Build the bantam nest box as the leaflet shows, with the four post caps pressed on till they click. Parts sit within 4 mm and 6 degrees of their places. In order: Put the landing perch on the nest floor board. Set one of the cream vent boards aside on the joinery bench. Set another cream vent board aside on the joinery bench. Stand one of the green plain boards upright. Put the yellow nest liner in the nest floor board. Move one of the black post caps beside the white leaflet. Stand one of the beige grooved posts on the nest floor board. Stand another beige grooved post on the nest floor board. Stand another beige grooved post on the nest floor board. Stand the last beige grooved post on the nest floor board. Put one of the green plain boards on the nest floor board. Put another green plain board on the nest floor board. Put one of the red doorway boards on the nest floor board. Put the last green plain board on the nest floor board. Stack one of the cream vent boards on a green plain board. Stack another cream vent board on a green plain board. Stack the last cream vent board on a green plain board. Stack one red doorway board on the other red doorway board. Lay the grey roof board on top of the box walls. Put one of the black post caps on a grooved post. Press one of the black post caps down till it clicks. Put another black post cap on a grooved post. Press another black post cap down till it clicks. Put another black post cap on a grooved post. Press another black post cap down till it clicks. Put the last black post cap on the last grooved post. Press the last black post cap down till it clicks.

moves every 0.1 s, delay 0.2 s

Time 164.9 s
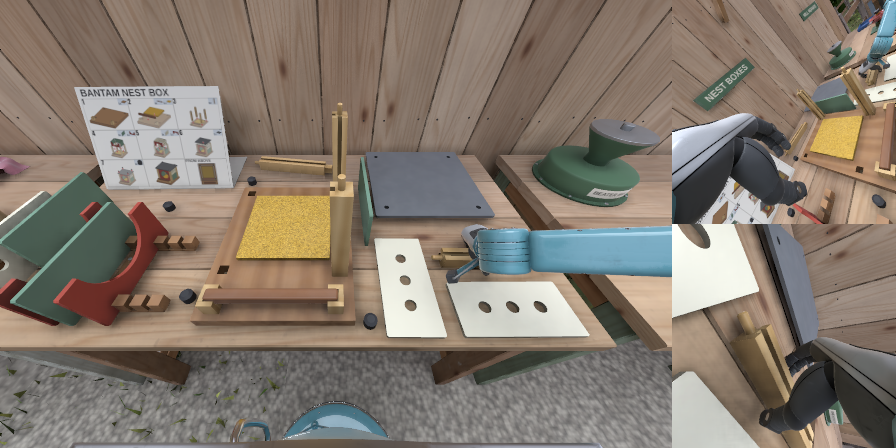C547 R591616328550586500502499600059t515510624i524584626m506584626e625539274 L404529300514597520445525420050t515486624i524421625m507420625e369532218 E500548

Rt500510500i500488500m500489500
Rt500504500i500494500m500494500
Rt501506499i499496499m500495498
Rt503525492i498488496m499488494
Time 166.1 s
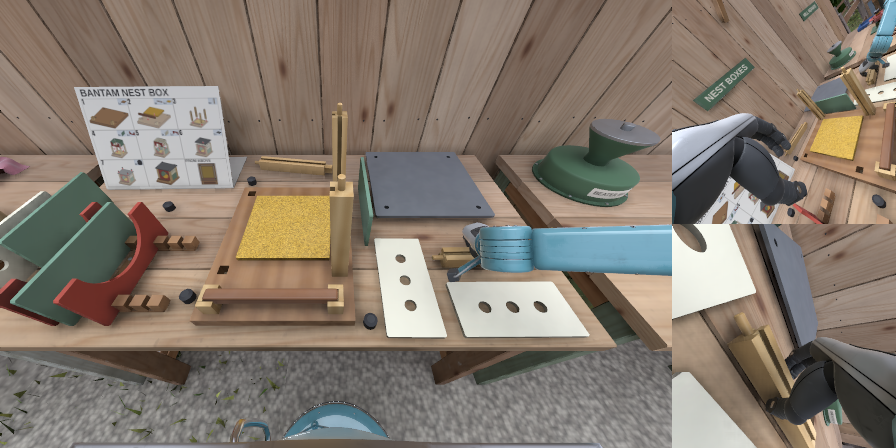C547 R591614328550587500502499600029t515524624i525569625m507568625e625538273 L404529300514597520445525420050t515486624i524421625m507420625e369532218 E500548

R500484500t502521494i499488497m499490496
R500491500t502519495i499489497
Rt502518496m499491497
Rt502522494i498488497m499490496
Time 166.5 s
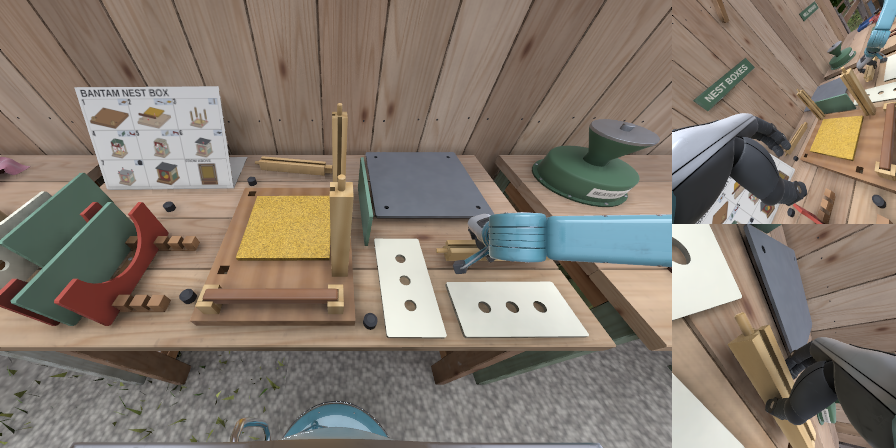C547 R591607328550587500502499600030t515524624i524569625m507567626e626535272 L404529300514597520445525420050t515486624i524421625m507420625e369532218 E500548

Rt503528491i498486496m499488495
Rt504530490m499487495
R500494500500500501500t504532489i498484496m499486494
R500483499t504533489
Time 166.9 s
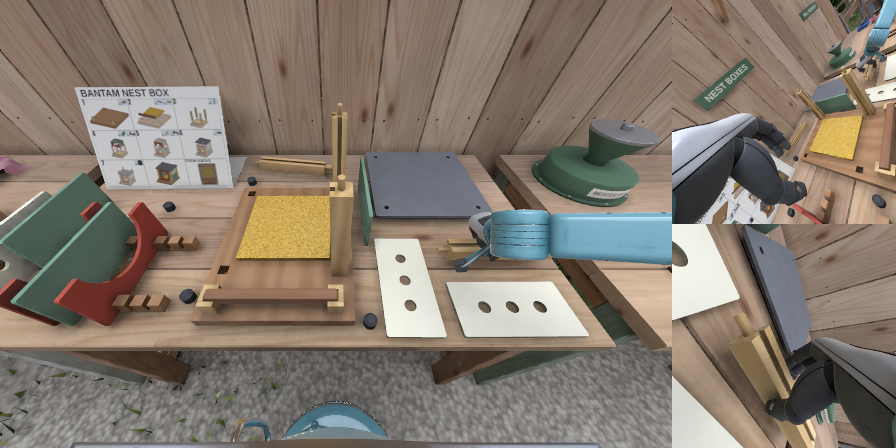C547 R591606328550587500502499600030t515523624i523568625m506567625e626535272 L404529300514597520445525420050t515486624i524421625m507420625e369532218 E500548

R501469497500500502500t504532489
R501457496500500504500t503531489
R501449495499500505500t503529490i499484495m499487494e510483480
R501445495499500505500t503527491i499485496m500488495e508482481 Le500500499
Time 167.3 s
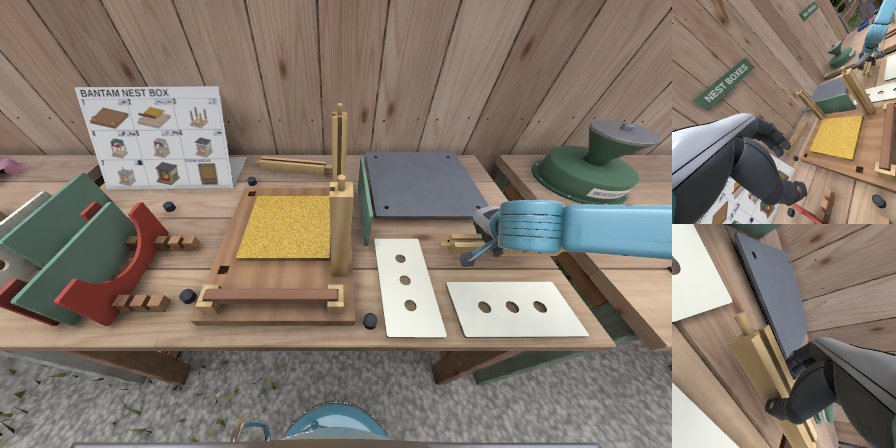C547 R591600328548588500502499600029t515524624i523569625m506567626e628533269 L404529300514597520445525420050t515486624i524421625m507420625e369532218 E500548

R498445495500500505500t503526492i499486496e504483485
R494446494499500505500t503525492e502484490
R488448492499500506500i499487497m499489496e498481495
R482450490498501506500t502524493
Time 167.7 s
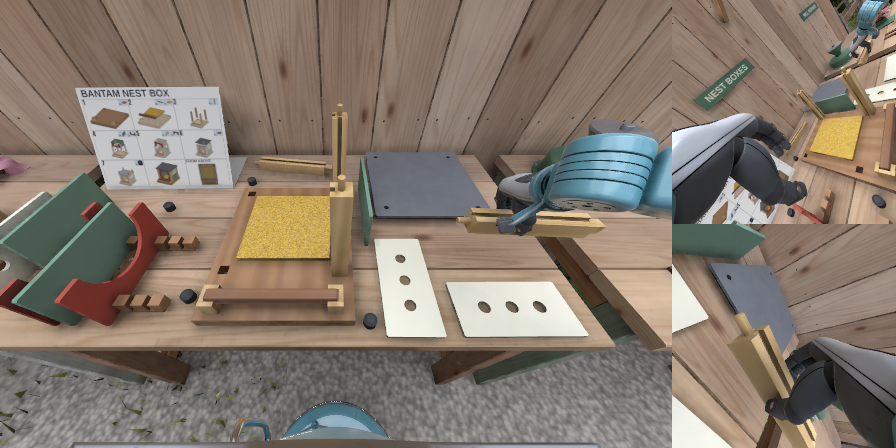C547 R591578326541591499502500600029t515524624i524569625m507567626e632526261 L404529300514597520445525420050t515486624i524421625m507420625e369532218 E500548

R475454489498501507500
R468459488497501508500
R462464487497502508500t503523494i498488497
R458470486497502508500m499490496
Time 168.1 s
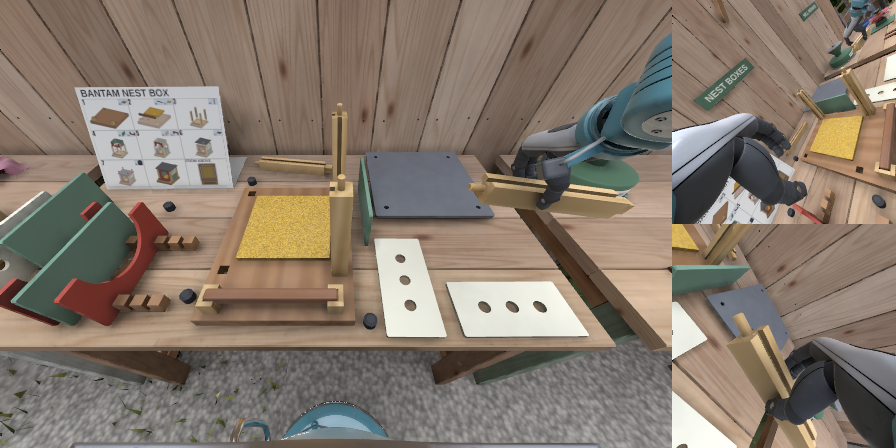C547 R584557322533595497502502600029t515524624i524569626m507567626e630518260 L404529300514597521445525420050t515486624i524421625m507420625e369532218 E500548

R455475486497501508500t503522494e478474516
R454478486496501508500e476473515
R453479486496502508500
R452480485496502508500t502524493m499489496
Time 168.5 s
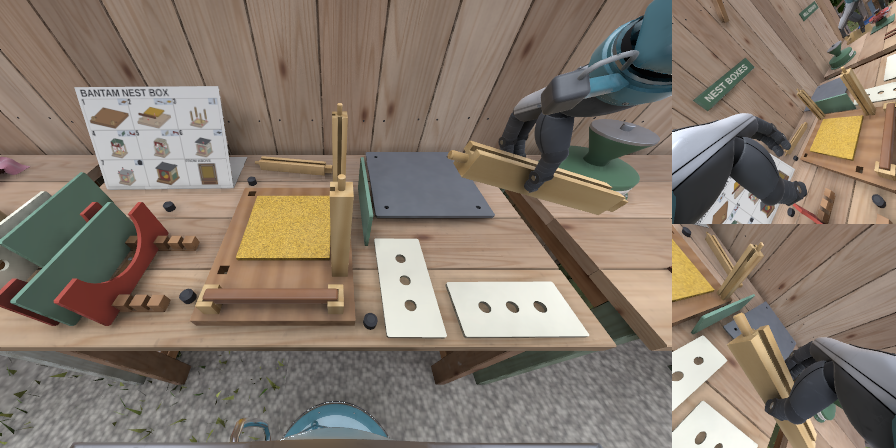C547 R566544315521597492503507600030t515523624i524569626m507567626e622507267 L404529300514597520445525420050t515486624i524421625m507420625e369532218 E500548

R452481486497501509500
R452482487497501509500
R451484488497501510500e471481510
R450487490498501511500e471483509
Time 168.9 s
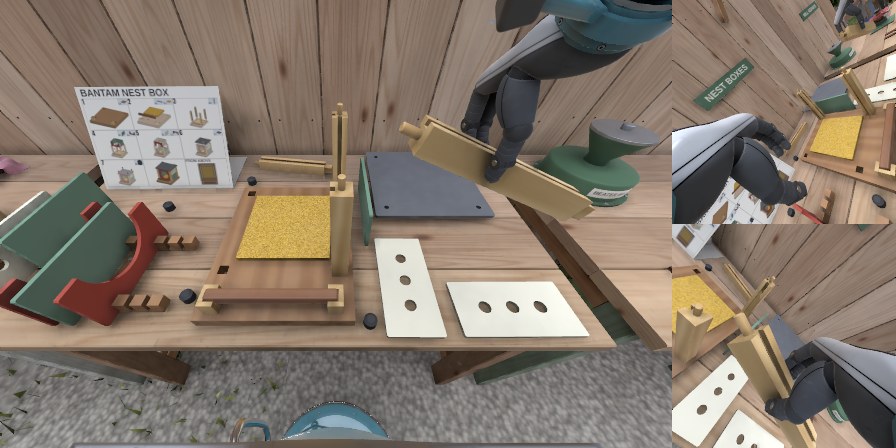C547 R546536309509599487504513599029t515524624i524569626m506567626e611497273 L404529300514597520445525420050t515486624i524421625m507420625e369532218 E500548

R449491492499501512500e472488510
R449494495499501512500e472492512
R448498498500501513500e473495512
R448502500501501514500t503525492i499487496e474498513
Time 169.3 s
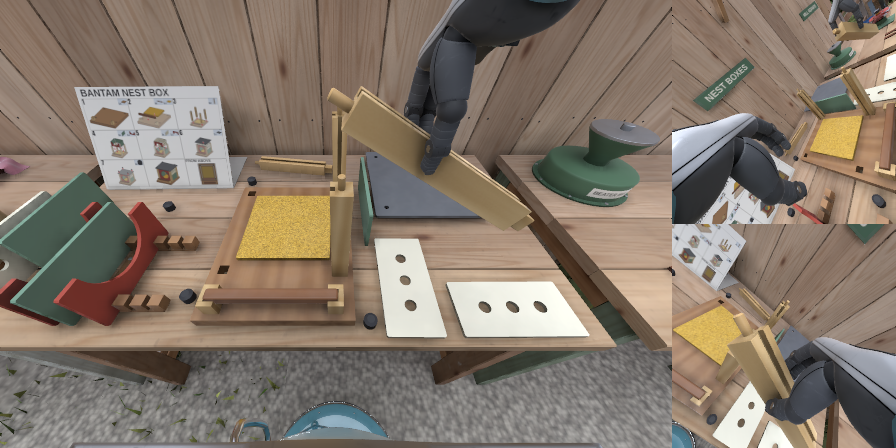C547 R524530304494599484504516599029t515524624i524569626m506567626e598491278 L404529300514597520445525420050t515486624i524421625m507420625e369532218 E500548

R449506502501500515500e476502513
R449508505502500516500
R450512508503500516500
R450514509504500516500t503527492i498486497m499488495
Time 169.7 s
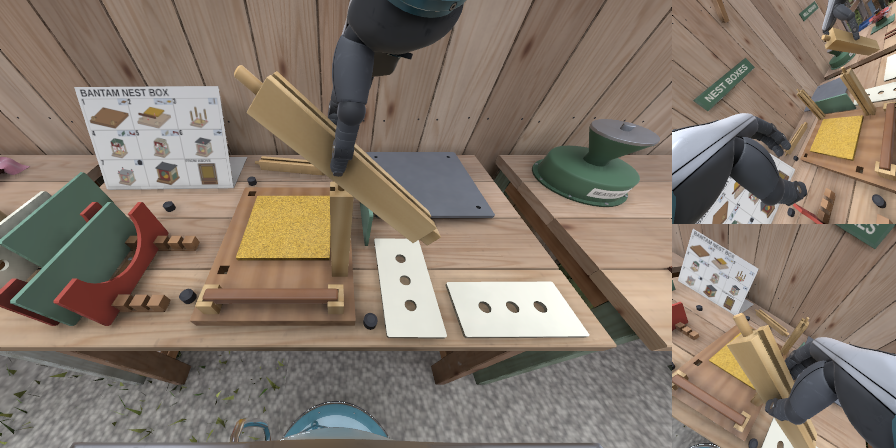C547 R502530304475595484501517599029t514524624i524569625m506567626e587489283 L404529300514597520445525420050t515486624i524421625m507420625e369532218 E500548

R450514509504501516500t504527491i498486496
R450514509504501516500m499487495e473510513
R450515509504500517500e472512512
R451516509504500517500e471515512
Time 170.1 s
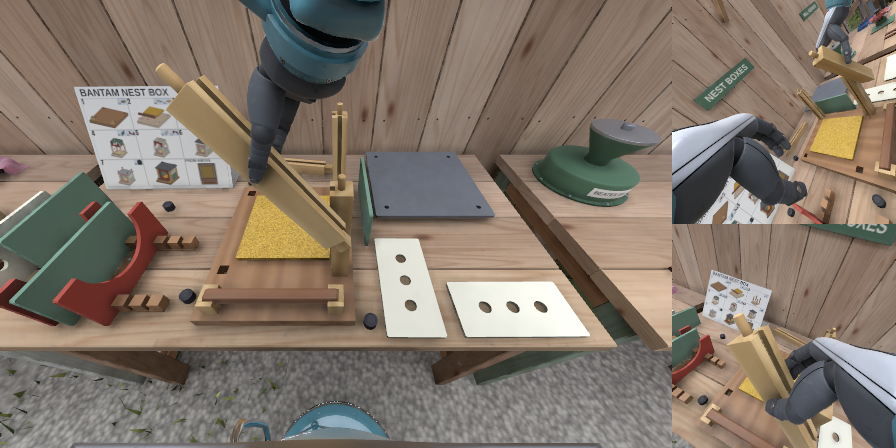C547 R479535307454588488498512599029t515524624i524569625m506567626e575493289 L404529300514597520445525420050t515486624i524421625m507420625e369532218 E500548

R452518510503501517500
R452520510503501517500
R455525512503500517500
R460532513503500518500e477558520 Le500500499
